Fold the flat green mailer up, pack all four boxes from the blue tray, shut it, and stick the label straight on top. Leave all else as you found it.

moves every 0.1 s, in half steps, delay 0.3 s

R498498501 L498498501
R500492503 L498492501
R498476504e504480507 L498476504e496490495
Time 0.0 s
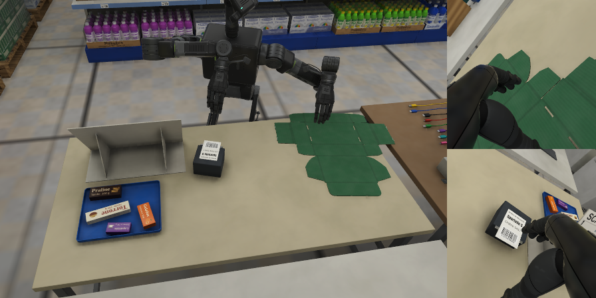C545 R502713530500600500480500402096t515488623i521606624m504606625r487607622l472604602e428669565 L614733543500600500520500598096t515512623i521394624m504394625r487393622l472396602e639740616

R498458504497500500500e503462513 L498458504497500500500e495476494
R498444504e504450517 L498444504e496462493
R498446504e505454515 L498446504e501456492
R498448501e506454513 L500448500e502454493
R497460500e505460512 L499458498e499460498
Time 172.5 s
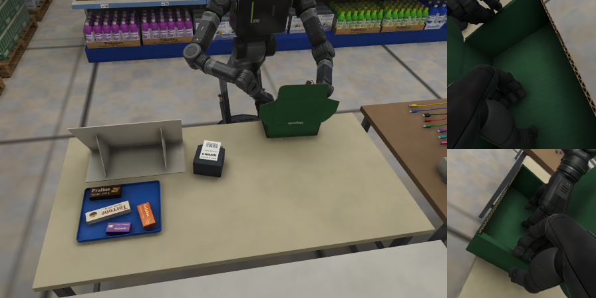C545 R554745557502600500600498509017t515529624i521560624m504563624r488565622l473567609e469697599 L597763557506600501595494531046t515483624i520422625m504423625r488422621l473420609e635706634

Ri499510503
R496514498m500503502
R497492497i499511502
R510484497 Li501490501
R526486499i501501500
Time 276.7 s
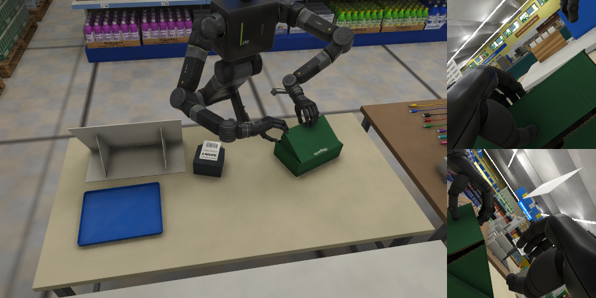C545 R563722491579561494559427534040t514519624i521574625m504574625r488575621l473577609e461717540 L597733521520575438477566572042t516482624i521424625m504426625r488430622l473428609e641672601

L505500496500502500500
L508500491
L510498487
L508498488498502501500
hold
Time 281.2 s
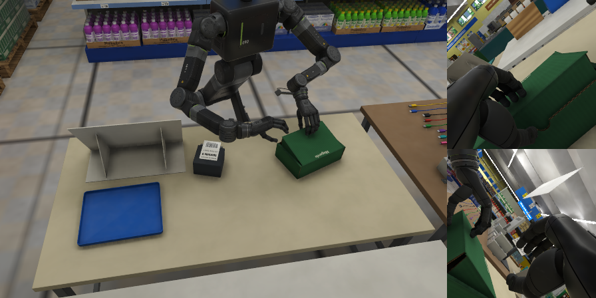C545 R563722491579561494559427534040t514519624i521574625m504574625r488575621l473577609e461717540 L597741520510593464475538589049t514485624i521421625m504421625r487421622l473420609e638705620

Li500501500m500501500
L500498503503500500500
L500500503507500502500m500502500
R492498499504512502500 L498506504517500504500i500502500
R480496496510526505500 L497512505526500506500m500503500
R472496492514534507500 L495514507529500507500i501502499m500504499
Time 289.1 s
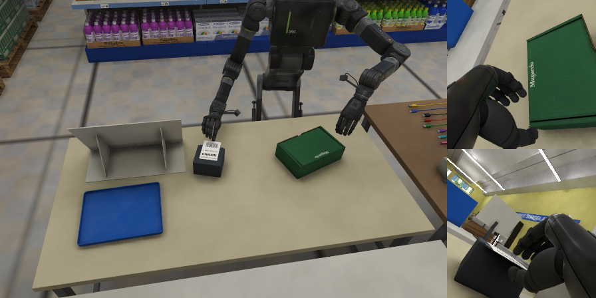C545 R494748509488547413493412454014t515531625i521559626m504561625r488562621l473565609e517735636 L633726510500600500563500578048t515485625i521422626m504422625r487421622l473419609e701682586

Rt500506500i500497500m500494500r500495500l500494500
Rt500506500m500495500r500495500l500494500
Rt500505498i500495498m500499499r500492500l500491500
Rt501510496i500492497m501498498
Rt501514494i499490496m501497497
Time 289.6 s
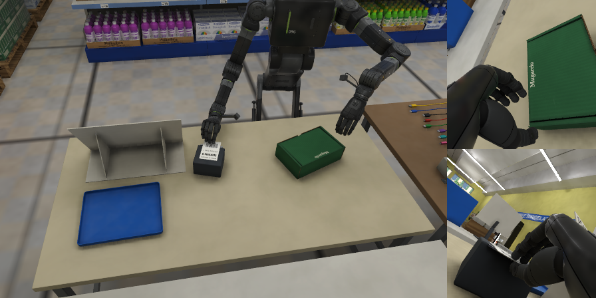C545 R494748506488547413493412453001t515537625i521553626m504553626r488555622l473557609e517735634 L633726510500600500563500578048t515485625i521422626m504422625r487421622l473419609e701682586

Rr500497499
Rt501514495i499490496m500496498
Ri500489496r501496498
R500496503m500497499 Lt500497500i500504500m500503500r500503500l500501500
R501472507 Lt500494500i500506500m500505500r500505500l500504500
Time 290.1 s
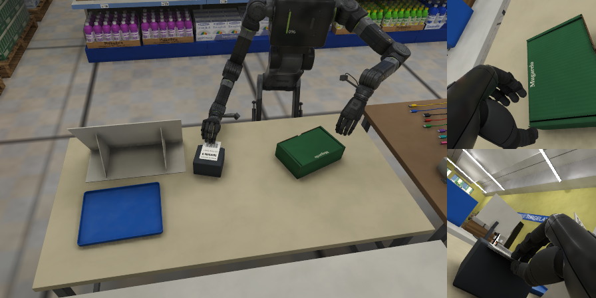C545 R494748506487547413494412454000t515539624i520552626m504552625r487550622l473549609e517735634 L633726510500600500563500578048t515485625i521422626m504422625r487421622l473419609e701682586

R502446512 Li500506500m500505500r500505500
R503426521 Lt500495500m500504500r500505500l500503500
R504420526 Lt501492498i500506499m500503499l500504500
R504426520 Lt500498500i500501500m500502500l500501500
R503434513 Ll500503500
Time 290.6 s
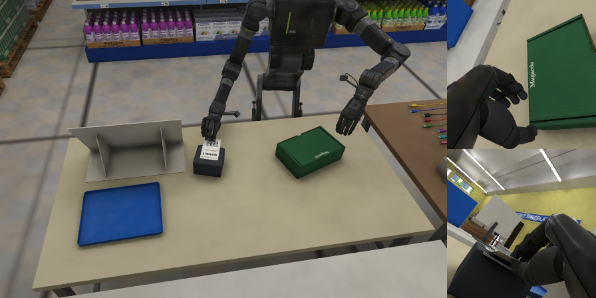C545 R494741507487547413493412453000t515540624i522550625m504552625r488547621l473549609e514734637 L633726510500600500563500578037t515480625i521428626m504427625r487426622l473423609e701682586

R502440509 Li500498500
R509442508
R541460502500492500500
R575482496500486500500t503512496
R591494493498482501500
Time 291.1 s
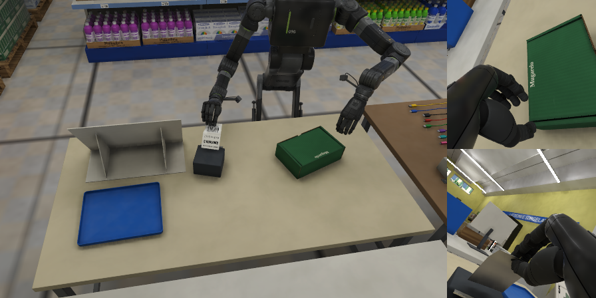C545 R494723511487547413493412453000t515540624i522550625m504552625r488546621l473549609e510733641 L633726510500600500563500578033t515477625i521430625m505430625r487428622l473427609e701682586

R596494492497482500500
R594494490499482498500
R596494492500480500500
R596492492500480500500
R593494492500482500500
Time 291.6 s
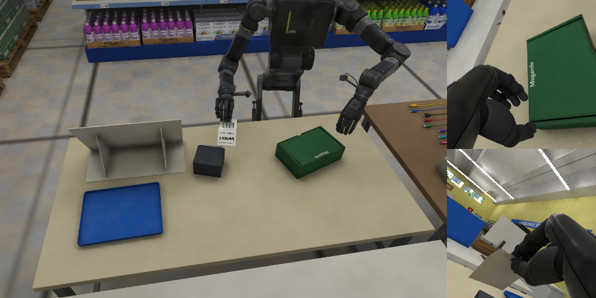C545 R515720510499547412499412453000t515540624i522550625m504552625r488546621l473549609e512734639 L633726510500600500563500578033t515477625i521429625m505430625r487428622l473427609e701682586

R594496493500482500500
R594498493500482500500
R595500495500480500500
R594502496500480500500
R592502497500482500500
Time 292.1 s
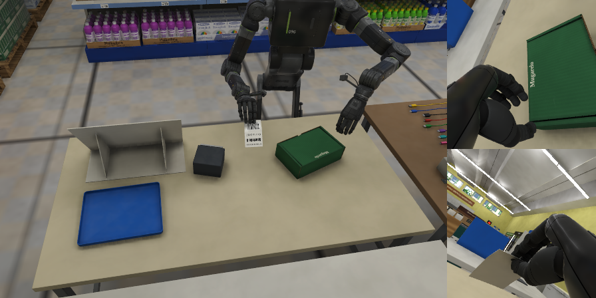C545 R540719508513547413507412454000t515540624i522550625m504552625r488546621l473549609e516734634 L633726510500600500563500578033t515477625i521429625m505430625r487428622l473427609e701682586

R594504496500482500500
R594504496500482500500
R594506496500480500500
R592506497499480498500
R592506497499482498500
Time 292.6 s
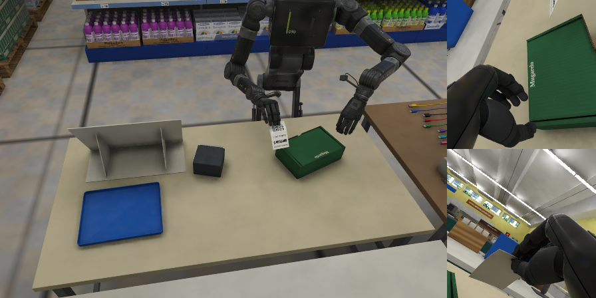C545 R566720507527547416515412455000t515540624i522550625m504552625r488546621l473549609e521734628 L633726510500600500563500578033t515477625i521429625m505430625r487428622l473427609e701682586

R592506497500482500500
R585508498500482500500
R554528501
R516546507
R493548514
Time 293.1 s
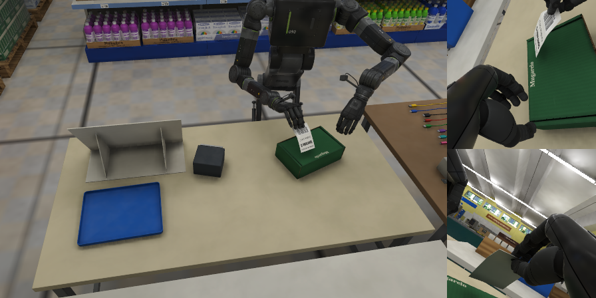C545 R591722506541547422522412459000t515540624i522550625m504552625r488546621l473549609e528733619 L633726510500600500563500578033t515477625i521429625m505430625r487428622l473427609e701682586

R489538518t504512496i498490496
R487534519
R488532520
R489526518
R492522515
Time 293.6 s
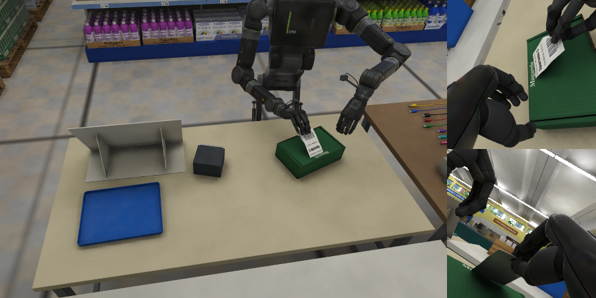C545 R595733508544547423523412459000t516540624i522550626m504552625r488546621l473549609e530735623 L633726510500600500563500578033t515477625i521429625m505430625r487428622l473427609e701682586

R494512508
hold
hold
hold
hold
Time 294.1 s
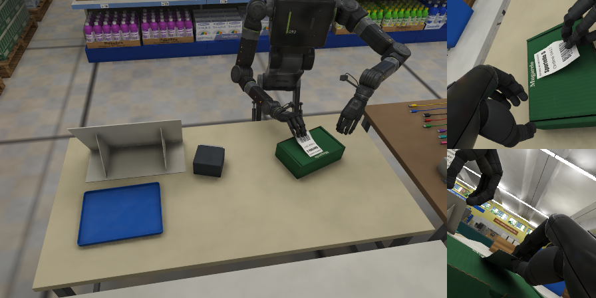C545 R593739512544547423523412459000t516540624i522550626m504552625r488546621l473549609e529736626 L633726510500600500563500578033t515477625i521429625m505430625r487428622l473427609e701682586

hold
L497496503
hold
hold
hold
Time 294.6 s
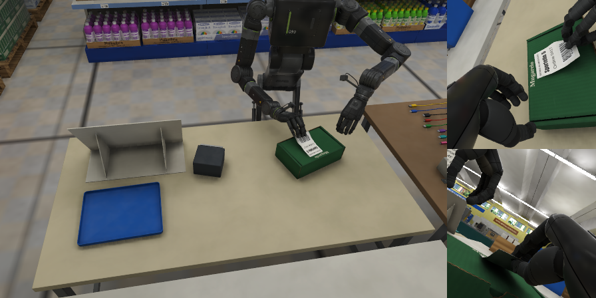C545 R593739511544547423523412459000t516540624i522550626m504552625r488546621l473549609e529736626 L633726510500600500563500578033t515477625i521429625m505430625r487428622l473427609e701682586

R505472493
R510452484
R508460488500502500500
R503484497500506500500
R501496504500508500500
R500498506500508500500
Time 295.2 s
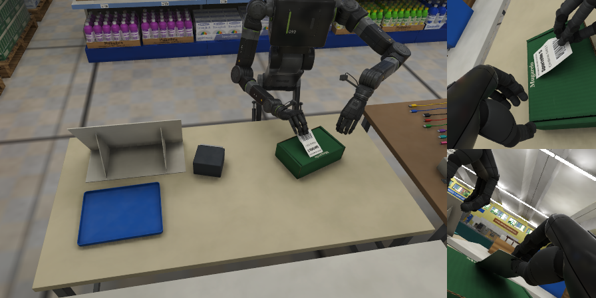C545 R595733509543547423523412459000t516540624i522550626m504552625r488546621l473549609e530735623 L633726510500600500563500578033t515477625i521429625m505430625r487428622l473427609e701682586

R497510508500506500500
R493524511
R490530513
R490526513
R495516510
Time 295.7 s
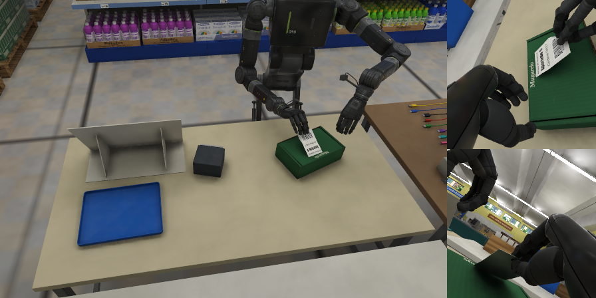C545 R594735510539547421521412458000t516540624i522550626m504552625r488546621l473549609e535737627 L633726510500600500563500578033t515477625i521429625m505430625r487428622l473427609e701682586

R498504504
hold
hold
R498502501507500502500 L464510491500506500500
R498508501514500507500 L426522481500514500500
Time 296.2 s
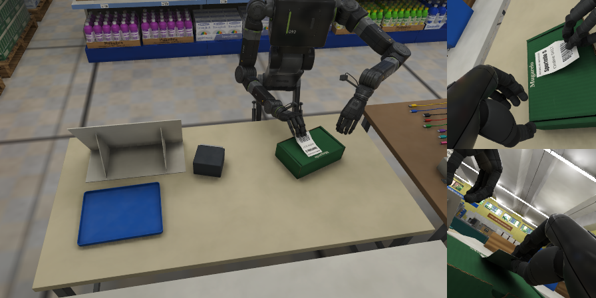C545 R593739512539547421521412458000t516540624i522550626m504552625r488546621l473549609e535738629 L633726510500600500563500578033t515477625i521429625m505430625r487428622l473427609e701682586

R497510500518500508500 L408530476500516500500
R496510501516500507500 L410528474499516498500
R500504503510500505500 L412528478499516498500
L415530478498516501500
L425544477498512501500
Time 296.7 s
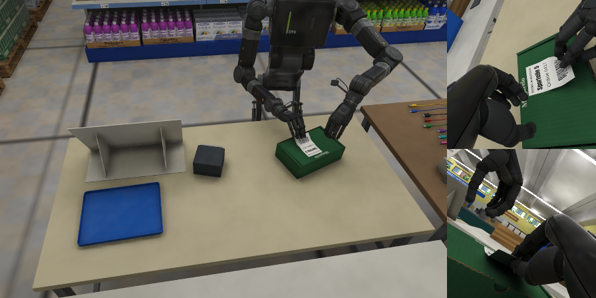C545 R593741512536557426525418448000t516540624i522550626m504552625r488546621l473549609e532737628 L617732505500600501571499571033t515477625i521429625m505430625r487428622l473427609e686685579

L441558480
L466548487
L489530496
L503518500
L505520503m499499500
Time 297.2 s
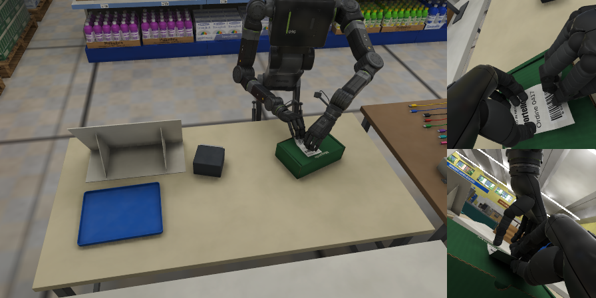C545 R593742512535559427526419447000t516540624i522550626m504552625r488547621l473549609e532737628 L600743499500600501577499564033t515477625i521429625m505430625r487428622l473427609e666689574

L505520503
L504520502
Rm500499500r501496498 Lt500499499
hold
Rt502510497i498493497r500497498 Lt500498499m500498501
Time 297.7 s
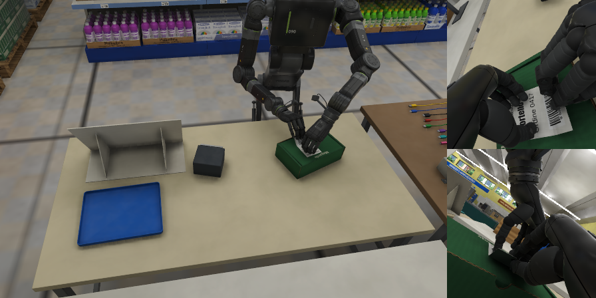C545 R593742512535559427526419447000t516539624i522550625m504551625r488548622l473549609e532737627 L599744498500600500577500564034t515478625i521430625m504430625r487428622l473427609e665689574

Rt501503499i499498499r500499500 Lt500498500
Rt500499500i500501500m500501500r500501500l500501500 Lt500493500i500502500m500500501
Rt500499500m500502500r500502500l500502500 Lt501488498i500505499m500501500
Rt500499500i501502501m500503500r500502500l500503500 Lt501483497i500507499m500503500
Rt501499500i501503501m500503500r500503500l500503500 Lt501486497
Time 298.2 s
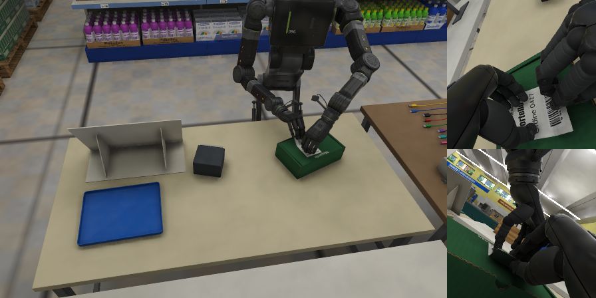C545 R593742512535559427526419447000t516538625i521550625m504551625r488549622l473549609e532737627 L599744498499600500577501564034t515479624i521430625m504430625r487428622l473427609e665690575

Rt501495499i501509500m500506500r500507500l499507500 Lt500493499i499500500m500501500
Rt500492499i499508499m500508500r500511500l500511500 Lt499511503i500492502m500496502
Rt499493499i499509499l500509500 Lt499512503i500490502m500495502
Rt499495499r500506500l500507500 Lt499513502i500489502m500494502
R498496501503500500500t499498499l500504500 Lt498513502i500489502m500494502
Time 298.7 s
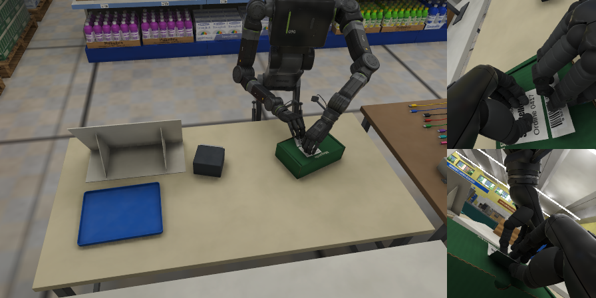C545 R593742512535559427526419447012t516531625i522557626m504558625r488557621l472557609e532737627 L599745498499600499577501564016t516466622i521437624m504433624r487428622l473427609e665690575

R500494500512500505500 Lt498513502m500494502
R499494498523500512500t499500500 Lt498512502i500491501
R500494500530500514500t499501500e462478462 Lt498511502
R495496504530500514500 Lt498511502m500496502
R490496513518500508500t499501500
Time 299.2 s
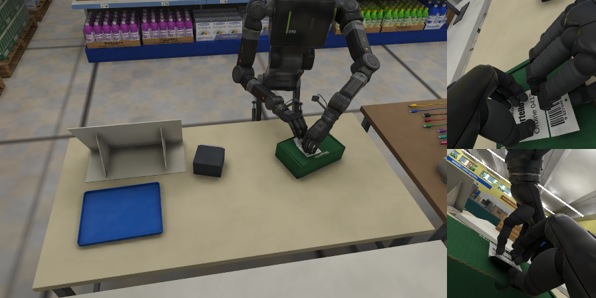C545 R593742512533566432529425441020t515527624i521562626m504562625r488563622l473565609e530735625 L599744498499600499576501564031t515475624i521429625m504429625r487428622l473427609e665690575

R487496524t499501501 Lt498510501i500502500
R493498519t500503501 Lt498510501i500505500
R497498505501500502500 Li500506500
Lm501496501
hold
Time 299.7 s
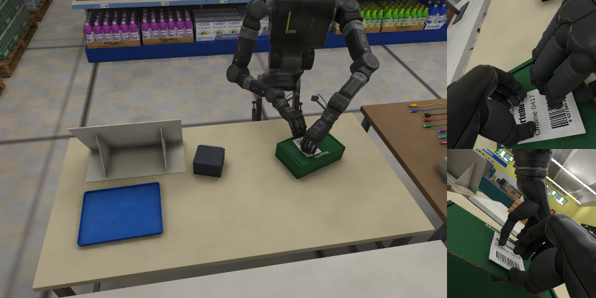C545 R591742515528576442533435432018t514529625i521562626m504562625r488563622l473565609e523733622 L599744498500600499576501565035t515477625i521425626m504429625r487428622l473427609e665689574

Lm501497501
Lt499509500
R503500500
Lt499509500m500498501
hold
Lt499505500
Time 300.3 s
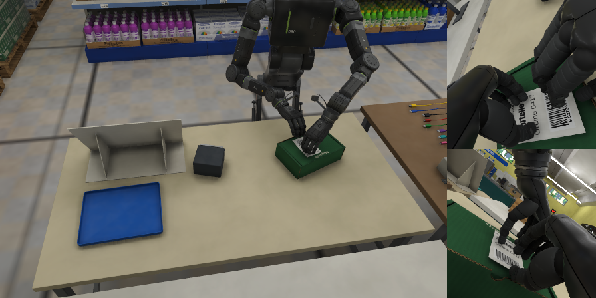C545 R591742515528577442534436431016t515531625i521562626m504562625r488563622l473565609e523733622 L599744498500600499576501565036t515480624i521429626m505428625r487428622l473427609e665689574

hold
Lt499503500i500500499
R493496514t500495500i500505500m500506501r500505500l500505500 L508506506t500506500i500495499m499494501r500496500l500496500
R480490538t500489500i500511500m500511501r500511500l500510500 L508482509t500506501m499493501e515486495
R458480552500492500500t500485500i500515500m500516500r500512500l500513500 L497466524t500503501
R435470550500480500500t500487500i500512500r500512500l500512500 L478462548t501496500i500500501m500499500
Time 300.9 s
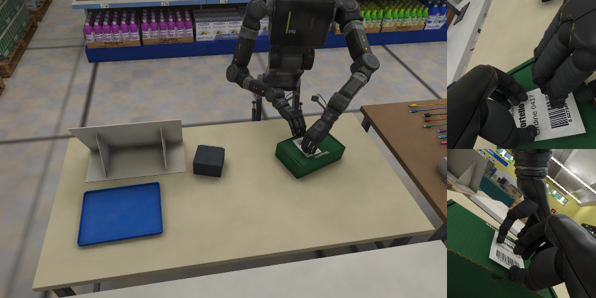C545 R591742515528577442534436431016t515531625i521562626m504562625r488563622l473565609e523733622 L599744498499600499576501564038t514482624i521429625m504428625r487428622l473427609e665690575

R421464531500470500500 L466484565t501494500m500502500
R415462505500466500500 L467504560m500503499
R420466487502472499500 L478518539
R436474481502480499500 L493520519
R457480484500486500500 L501514507
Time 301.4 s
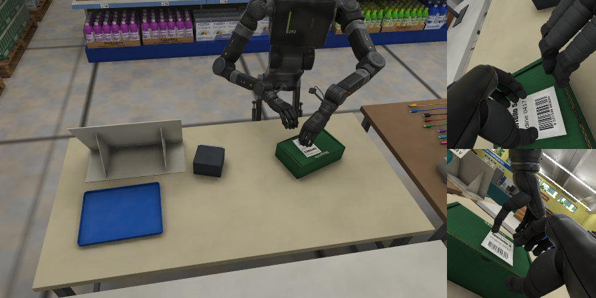C545 R577736525536577447544436437049t515515625i521579626m504579625r488579622l473581610e493716622 L595739508500600499576500565044t515483625i521425626m504423626r487425622l473423609e671689575

R466482487500488500500 L503512503
R466482487500488500500 L503514503
R467486489500492500500 L501514504500502500500
L501512502
R497498503 Li500499500
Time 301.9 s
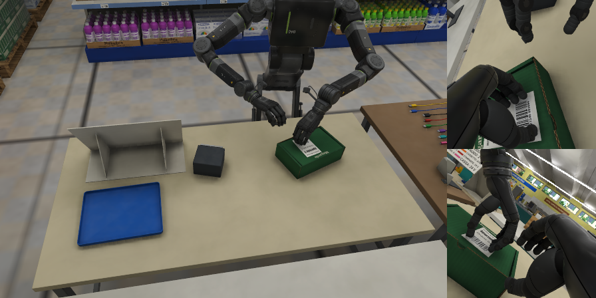C545 R564730521545576454553435445050t515514625i521579626m504579625r488580622l473582610e478686610 L592744511500600500576500565041t515481625i521426626m504425625r487425622l473423609e671692577

L503508503
L503496503m501500501
L503474503i501498500
L519454513500494500500
L547446533498482501500i500500499e567480508
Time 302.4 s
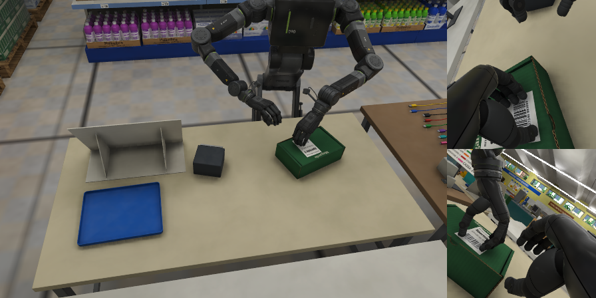C545 R560729520546576455555435447050t515514625i521579626m504579625r488580622l473582610e477680608 L592745511500600500577500564041t515482625i521426625m504425625r487425622l473423609e671692576

L573452551500474500500i500501500
L581458555500474500500m499500499
L580460553500474500500
L578464554503472500500
L578472557503472500500
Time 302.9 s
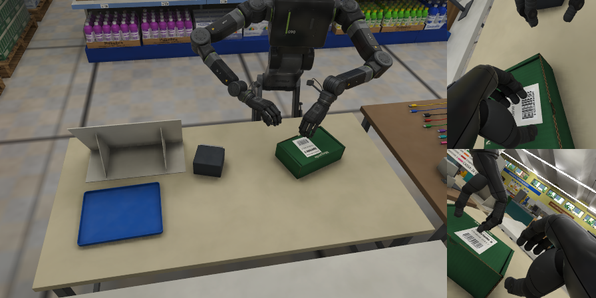C545 R560729520546576455555435447050t515514625i521579626m504579625r488580622l473582610e477681608 L602734519500600499568500574041t515481625i521425625m505425626r487424622l473423609e687688580

L580478560502474499500
L582480562502474499500
L580484563502474499500e572482554
L563488549500480500500
L532494525
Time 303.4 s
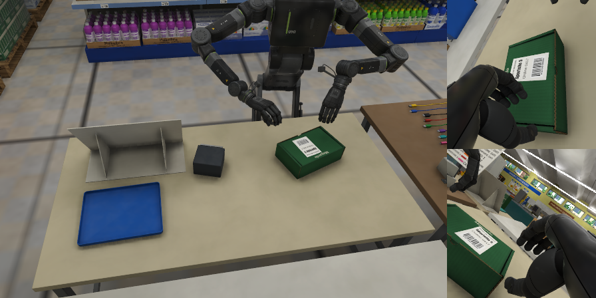C545 R560729520546576455555436447050t515514625i521579626m504579625r488580622l473582610e477681608 L623727534500600499548501588041t515481625i521425625m504425625r487424622l473423609e707686592

R500500500 L508498506503498500500
hold
hold
hold
hold
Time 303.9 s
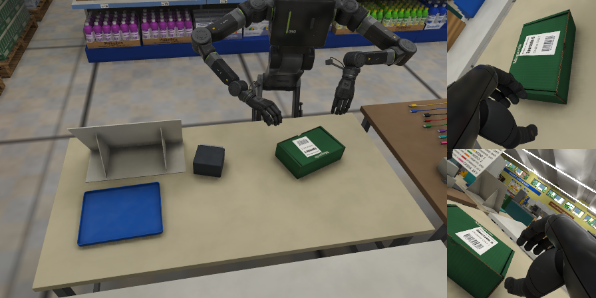C545 R561729520546576455555436447050t515514625i521579626m504579625r488580622l473582610e477681608 L633725542500600500538500593041t515481625i521425625m504425625r487424622l473423609e714684598

R501496504 L503498503
R501496504
hold
hold
L480506467500510500500
L458512433500522500500
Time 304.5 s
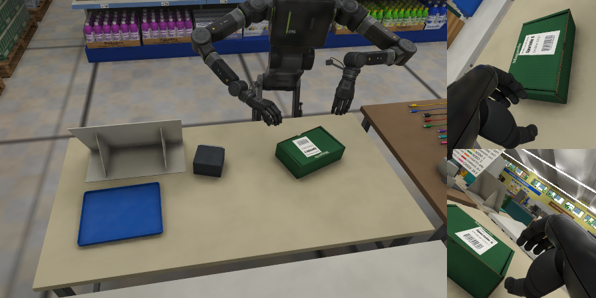C545 R561729520546576455555436447050t515514625i521579626m504579625r488580622l473582610e477681608 L633725542500600500538500593041t515481625i521425625m504425625r487424622l473423609e714684598

L446516415500528500500
L446514415499528498500
L445514418497528500500
L447512419498528501500
L448514418498526501500
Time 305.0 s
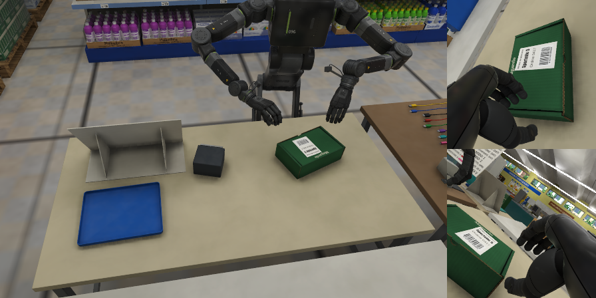C545 R560729520546577455555436447050t515514625i521579626m504579625r488580622l473582610e477681608 L624729526500600501553499585041t515481625i521426625m504425625r487424622l473423609e703685589

L447514416498526501500
L447518416497528500500
L451522418497528500500
L460534432497522500500
L470548447498516501500
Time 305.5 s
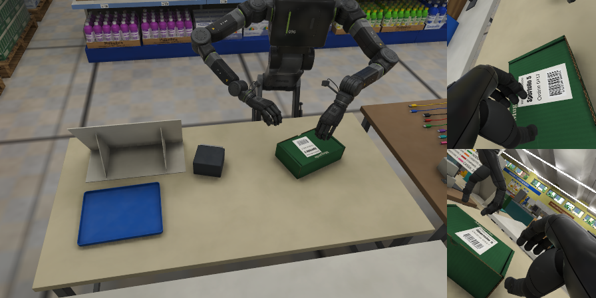C545 R560729520546576455555436447050t515514625i521579626m504579625r488580622l473582610e477681608 L610733503500600501573499569041t515481625i521426625m504425625r487424622l473423609e680685576

L484548469498510501500
L495538488
L502524499
L503516503497500500500
L503516503
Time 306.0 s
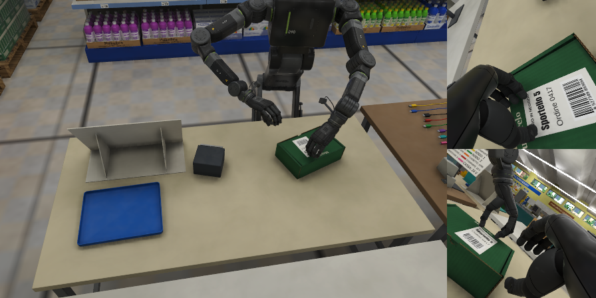C545 R560729520546576455555436447050t515514625i521579626m504579625r488580622l473582610e477681608 L603744491500600501581499559041t515481625i521426625m504425625r487424622l473423609e657685572

hold
L503500503t500499499i499499500
L505478503
L513460515498496501500
L526452536498490501500e592494506
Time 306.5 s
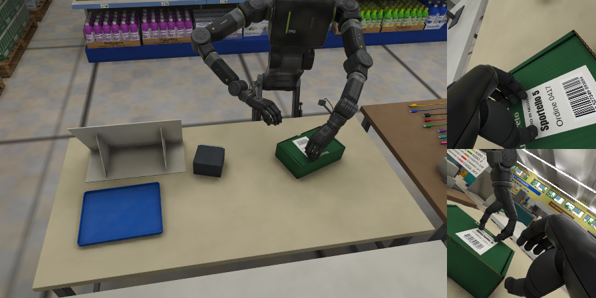C545 R560729520546576455555435447050t515514625i521579626m504579625r488580622l473582610e477681608 L603744491500600500581500559041t515482625i521426625m504425625r487424622l473423609e656685572

L538458554500486500500i501500500
L546458563501482502500t500500501
L552456574501480502500
L559460581500478500500
L563468583502476499500
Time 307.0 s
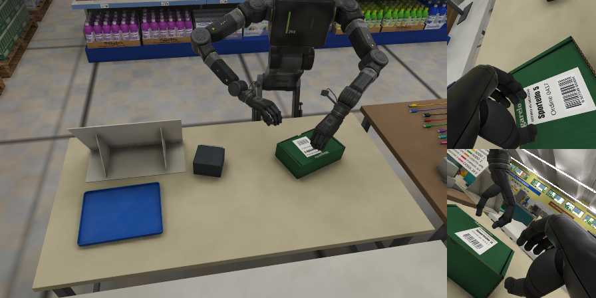C545 R560729520546576455555436447050t515514625i521579626m504579625r488580622l473582610e477681608 L609734500500600499575500566041t515481624i521425625m504425625r487424622l473423609e678684575

L567476585503476500500
L566482583503478500500
L567486585503478500500
L567486582501478502500e573486558
L549488561500482500500
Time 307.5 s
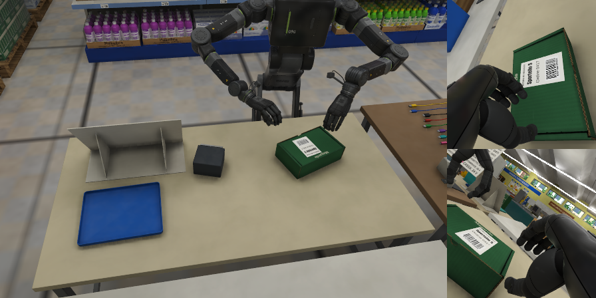C545 R560729520546576455555436447050t515514625i521579626m504579625r488580622l473582610e477681608 L625727522500600499560500580041t515481625i521425625m504425625r487424622l473423609e703683588

L522494526
L504498505
hold
hold
hold
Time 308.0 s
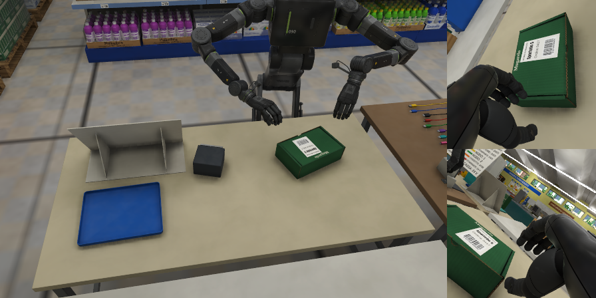C545 R561729520546576455555436447050t515514625i521579626m504579625r488580622l473582610e477681608 L635725534500600499550501587041t515481625i521425625m504425625r487424622l473423609e714681597

hold
hold
hold
hold
hold
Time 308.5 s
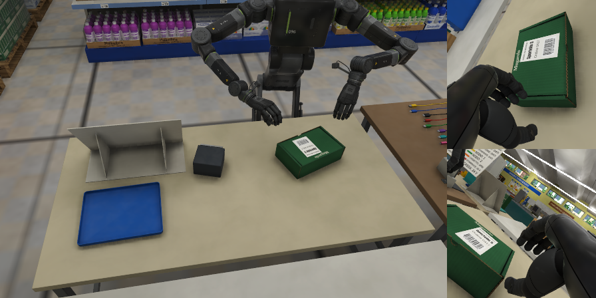C545 R561729520546576455555436447050t515514625i521579626m504579625r488580622l473582610e477681608 L635725534500600500550500587041t515481625i521425625m504425625r487424622l473423609e714681597

hold
hold
hold
hold
hold
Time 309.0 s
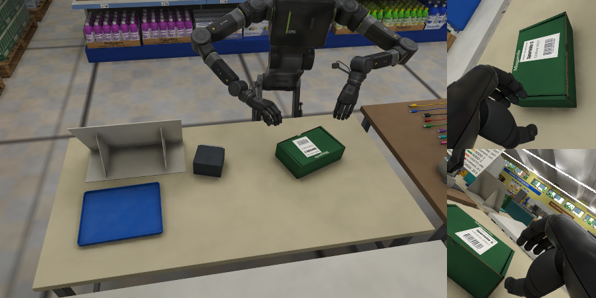C545 R561729520546576455555436447050t515514625i521579626m504579625r488580622l473582610e477681608 L635725534500600500550500587041t515481625i521425625m504425625r487424622l473423609e714681597

done
